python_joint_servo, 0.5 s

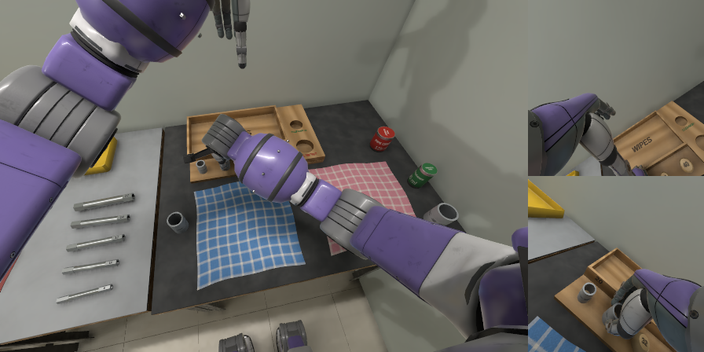R joints 54 5 -47 83 5 -75 40, 545 29 46, 0 -1 -100, 99 13 -1, 26, tips 15 27 124, 21 67 125, 3 69 125, -12 64 122. L joints 95 1 -50 81 30 -105 51, 579 -53 348, 0 0 -100, -100 0 0, 96, tips 15 12 123, 21 -106 124, 4 -106 125, -13 -107 122. Torso joints 479. Base. Head -11 56. Camera 131 -14 556, 55 -11 -83, -20 -98 0
right.servo_j([0.941, 0.084, -0.816, 1.453, 0.080, -1.308, 0.692])
right.gripper.move(0.026)
right.move_thumb(0.015, 0.027, 0.124)
right.move_index(0.021, 0.067, 0.125)
right.move_middle(0.003, 0.069, 0.125)
right.move_ring(-0.012, 0.064, 0.122)
left.servo_j([1.662, 0.012, -0.865, 1.410, 0.520, -1.839, 0.889])
left.gripper.move(0.096)
left.move_thumb(0.015, 0.012, 0.123)
left.move_index(0.021, -0.106, 0.124)
left.move_middle(0.004, -0.106, 0.125)
left.move_ring(-0.013, -0.107, 0.122)
torso.move(0.479)
base.move(0.000, 0.000, 0.000)
head.move(-0.200, 0.980)

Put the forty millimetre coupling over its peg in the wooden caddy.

right.servo_j([0.949, 0.112, -0.787, 1.556, 0.103, -1.404, 0.677])
right.gripper.move(0.069)
right.move_thumb(0.015, 0.003, 0.124)
right.move_index(0.021, 0.090, 0.125)
right.move_middle(0.004, 0.092, 0.125)
right.move_ring(-0.013, 0.086, 0.122)
left.servo_j([1.662, 0.011, -0.865, 1.409, 0.519, -1.840, 0.889])
